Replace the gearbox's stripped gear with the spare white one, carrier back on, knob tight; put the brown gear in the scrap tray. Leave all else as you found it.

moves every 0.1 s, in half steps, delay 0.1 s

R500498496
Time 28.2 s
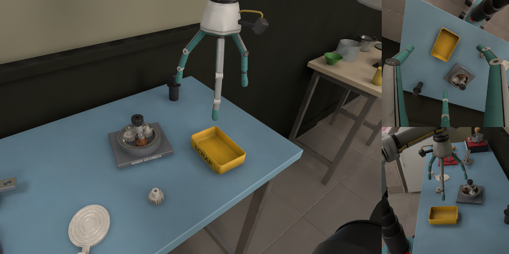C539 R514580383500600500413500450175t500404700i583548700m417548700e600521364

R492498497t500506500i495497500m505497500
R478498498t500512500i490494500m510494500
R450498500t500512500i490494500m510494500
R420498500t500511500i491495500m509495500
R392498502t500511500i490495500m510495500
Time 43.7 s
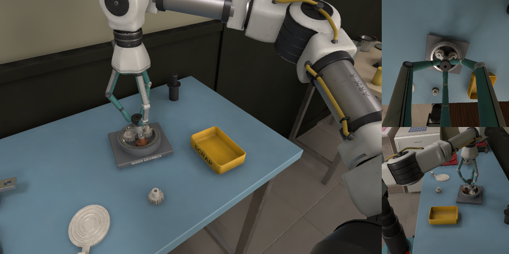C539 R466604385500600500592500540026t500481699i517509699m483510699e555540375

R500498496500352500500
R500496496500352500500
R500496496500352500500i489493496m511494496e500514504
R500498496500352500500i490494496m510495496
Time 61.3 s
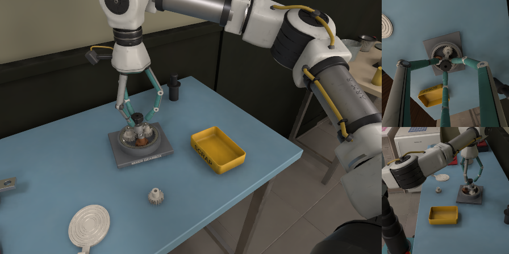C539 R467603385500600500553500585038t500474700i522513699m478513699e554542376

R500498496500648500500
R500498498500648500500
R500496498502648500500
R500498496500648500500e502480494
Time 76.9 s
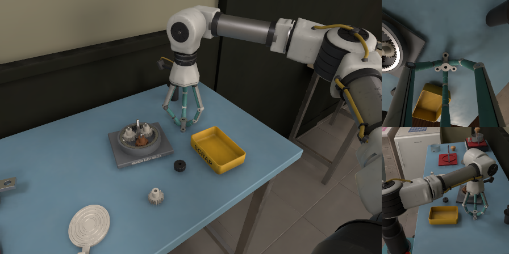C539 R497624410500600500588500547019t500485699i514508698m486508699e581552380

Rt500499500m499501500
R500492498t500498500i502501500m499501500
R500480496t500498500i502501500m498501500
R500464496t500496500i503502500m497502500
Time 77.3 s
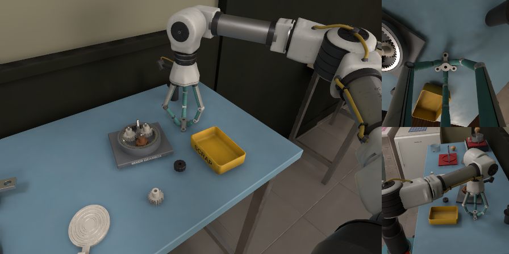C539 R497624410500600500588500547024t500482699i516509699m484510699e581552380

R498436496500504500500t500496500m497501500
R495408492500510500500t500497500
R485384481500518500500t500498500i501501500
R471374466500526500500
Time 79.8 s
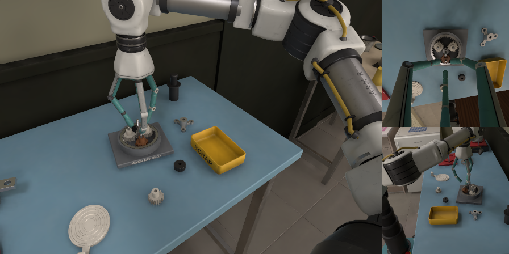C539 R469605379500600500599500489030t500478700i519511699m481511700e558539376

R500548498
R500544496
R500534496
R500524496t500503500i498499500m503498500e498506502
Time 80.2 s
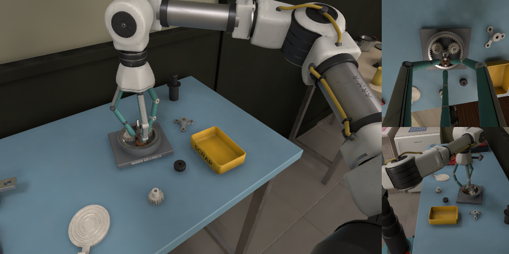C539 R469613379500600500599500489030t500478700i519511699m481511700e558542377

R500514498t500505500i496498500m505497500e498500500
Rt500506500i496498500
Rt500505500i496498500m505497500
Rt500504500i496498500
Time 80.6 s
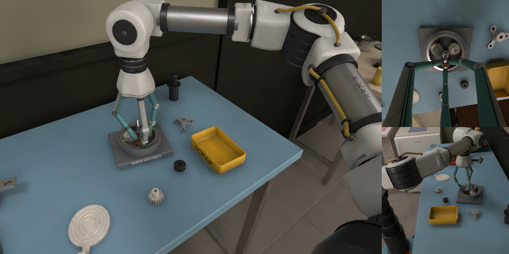C539 R469615379500600500599500489018t500485700i515508699m487508700e558542377

Rt500503499i497498499m503498499
R500498496t500508497i490494496m510495496
Rt500510496i488493495m512493495
Rt500509497i489494496
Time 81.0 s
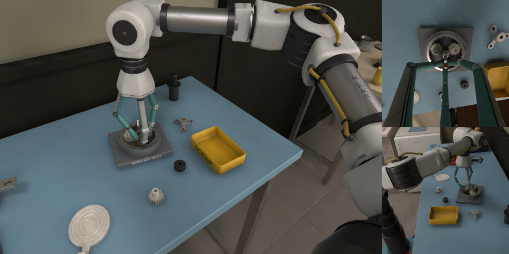C539 R469615379500600500599500489011t500489698i511507698m490506699e559542377

R500490498t500510497i487493495m513493495
R500476498i487492495
R500458496m514493495
R500442496i487492495
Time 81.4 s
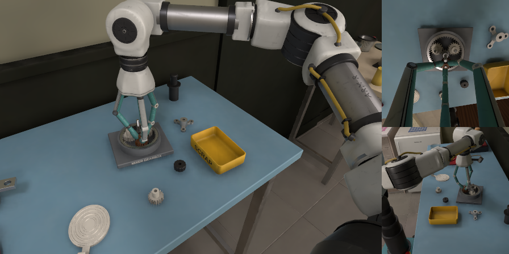C539 R469611379500600500599500489010t500489698i511506698m490505699e559541376

R500432496
R500428496
R514426497m513494495
R540424497
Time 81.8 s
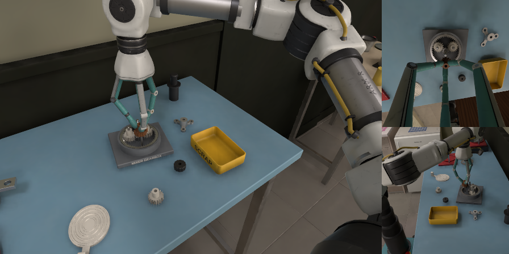C539 R470601378500600500599500489010t500489698i511507699m490505699e559536375

R576432496
R610450496
R634472496
R646490497500500498500
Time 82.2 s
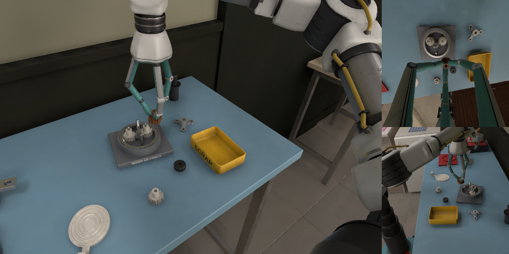C539 R485593379499600500599501489010t500489698i511507699m490506699e573534375

R650506497e644520493
R648520495e643528487
R636542496e637540484
R620566495
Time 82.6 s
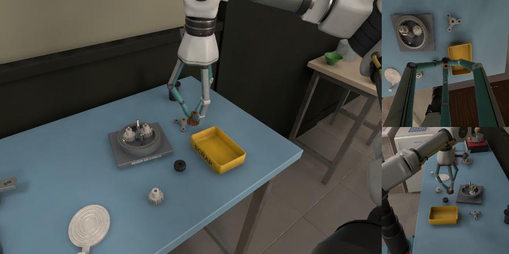C539 R509595379499600500599501489010t500489698i511507699m490506699e597537373

R592580495
R560580496
R532564496
R512542495
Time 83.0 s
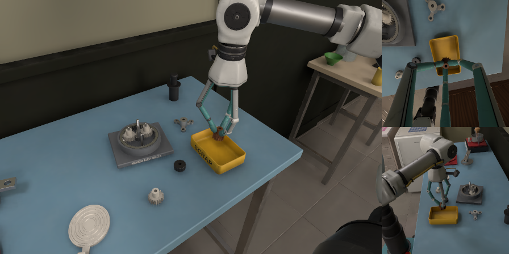C539 R522609378500600500599500489010t500489698i511507699m490506699e609545372

R502520496
R500508496
hold
hold
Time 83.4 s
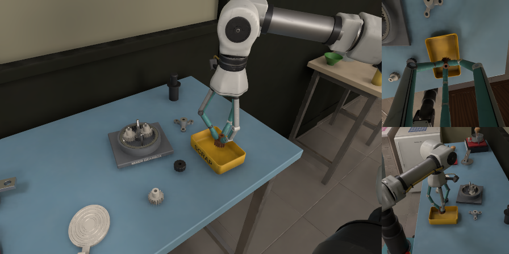C539 R522611378500600500599500489010t500489698i511507699m490506699e610547372

hold
R498502498
R498508498
R500520498
R500530496
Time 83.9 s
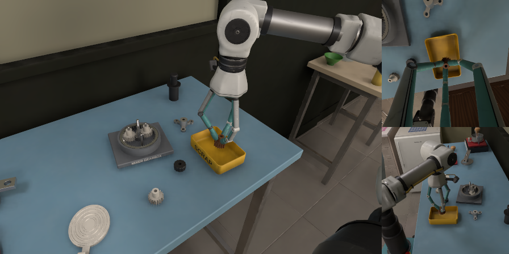C539 R522613378500600500599500489010t500489698i511507699m490506699e610547372

R500538496
R500540496
R500534496t500508498m513495495e508510499
R498524498
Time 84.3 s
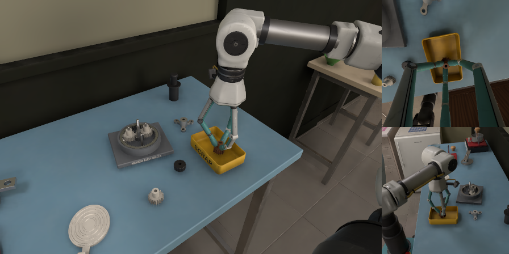C539 R522620378500600500599500489010t500489699i511506699m491506699e610550373

hold
R498504498i488494496m512495496
Rt500507498i489495496m510496496
Rt500506498i490495497m509496497
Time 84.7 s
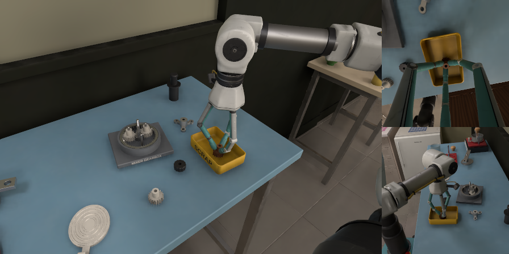C539 R522621378500600500599500489011t500489699i512507699m491506699e610550373

Rt500505498i491495497m508497497
hold
Rt500502500i496498499m504498499
R500498496t500500501i499500500m501500500
Rt500499500i501500500m499500500
R500496496t500499500i501501500m499501500
R500488498t500500499i499500500m501500500
R500472498i500500499m500501500
R496446494t500493500i505503500m495503500
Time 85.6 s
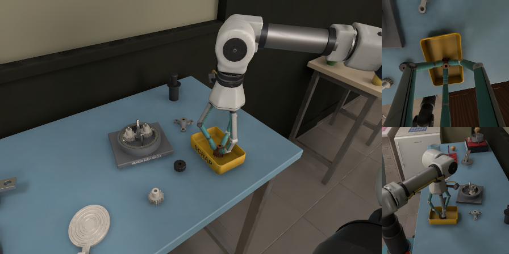C539 R522620378500600500599500489014t500488699i513508699m489507699e610549372

R491414489t500492501i508504500m492504500
R476392474t500493500i506503500
R458386453t500497500i501500500m497501500e460448499
R435400431e440442502
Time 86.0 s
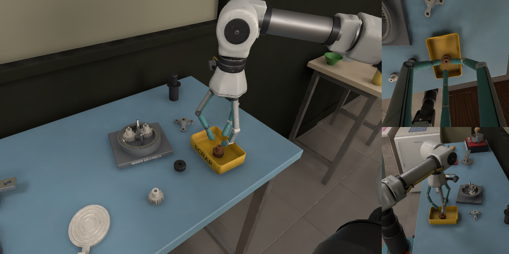C539 R519605376500600500599500489031t500479699i520511699m482511699e607543372

R417424412e422440504
R406450399e406446505
R400474393e398456505
R398494389e394464504
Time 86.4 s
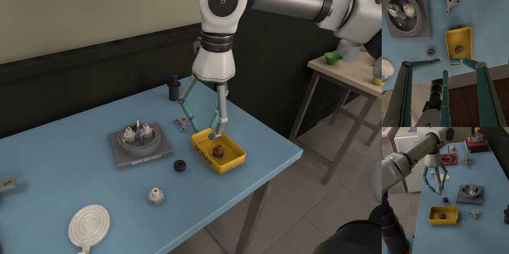C539 R505595361500600500599500489030t500479699i519511699m482511699e591533373

R396512391e390476504
R404534397e392486502
R413558408e400500503
R435574429
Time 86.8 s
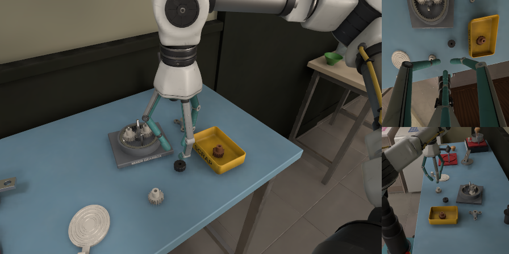C539 R489599345501600500599499489030t500479699i519511699m482511699e572529373

R458576453
R480564473
R493542488
R500522494
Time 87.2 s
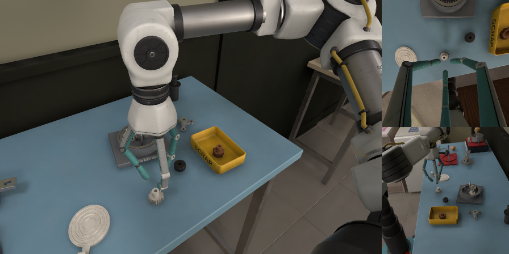C539 R484609339501600500599499489030t500479699i519511699m482511699e565533374

hold
hold
hold
hold
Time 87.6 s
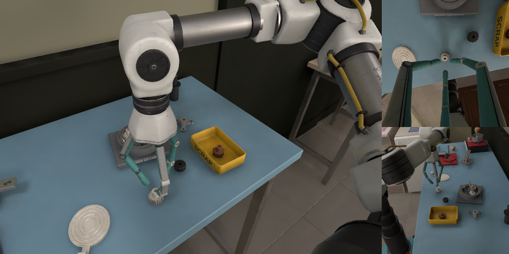C539 R484611339500600500599500489030t500479699i519511699m482511699e565533374

hold
R496504500500502500500
R494510504500506500500
R492522507500508500500
R494530506500508500500
R496538502500508500500
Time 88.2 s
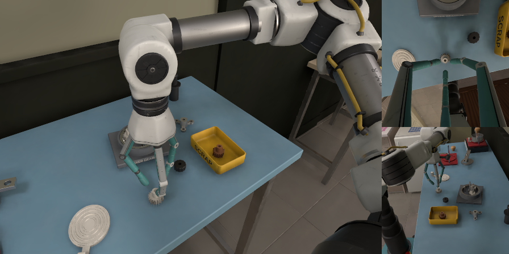C539 R483614340500600500599500485030t500479699i519511699m482511699e564535375

R498538500500508500500
R498532498
R498524496t500502500i498499500m502499500
R500514496t500504500i496498500m504498500
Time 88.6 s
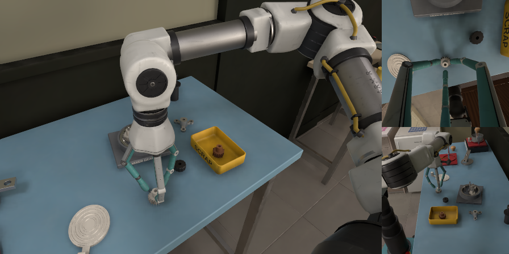C539 R483620340500600499598500482029t500479699i518510699m482511699e563537376

R500508496t500504500m504498500
Rt500504500i497498500m504498500
Rt500504500i497498500m504497500
Rt500504500i497498500
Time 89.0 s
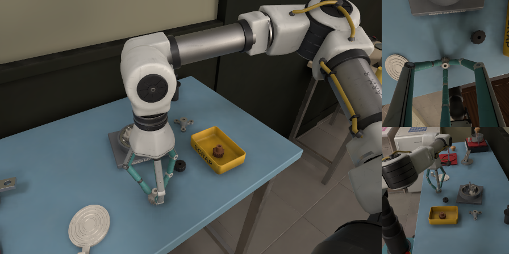C539 R483621340500600499598500482018t500485699i514508699m487508699e563538376

Rt500501500
Rt500506498i492495497m508495497
Rt500510496i487493495m513493495
R500490498t500507498i492496497m508496497
